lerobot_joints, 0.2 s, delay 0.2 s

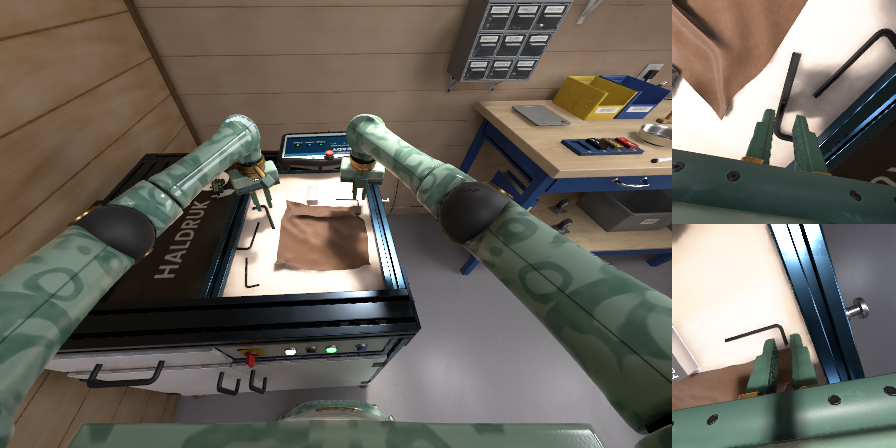R joints 79 -3 -60 33 82 -102 70, 648 -70 939, 15 -1 -99, -12 -99 0, 15. L joints 73 20 -57 58 99 -120 -83, 605 207 939, 0 0 -100, -45 89 0, 21. Torso joints 354. Base. Head 0 49. Camera 139 0 1387, 66 0 -75, 0 -100 0
{"right_j1.pos": 79.0, "right_j2.pos": -3.5, "right_j3.pos": -60.0, "right_j4.pos": 33.1, "right_j5.pos": 81.6, "right_j6.pos": -101.8, "right_j7.pos": 70.0, "right_grip.pos": 13, "left_j1.pos": 72.6, "left_j2.pos": 20.1, "left_j3.pos": -57.1, "left_j4.pos": 58.0, "left_j5.pos": 99.0, "left_j6.pos": -120.1, "left_j7.pos": -83.0, "left_grip.pos": 19, "t1.pos": 353.7, "forward.pos": 0.0, "left.pos": 0.0, "turn_left.pos": 0.0, "pan.pos": 0.0, "tilt.pos": 48.7}

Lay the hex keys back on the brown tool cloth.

{"right_j1.pos": 78.9, "right_j2.pos": -3.6, "right_j3.pos": -60.1, "right_j4.pos": 32.8, "right_j5.pos": 81.4, "right_j6.pos": -101.4, "right_j7.pos": 69.3, "right_grip.pos": 13, "left_j1.pos": 72.4, "left_j2.pos": 19.9, "left_j3.pos": -57.1, "left_j4.pos": 57.5, "left_j5.pos": 98.5, "left_j6.pos": -119.7, "left_j7.pos": -83.5, "left_grip.pos": 19, "t1.pos": 353.7, "forward.pos": 0.2, "left.pos": -0.1, "turn_left.pos": 0.0, "pan.pos": 0.1, "tilt.pos": 48.7}
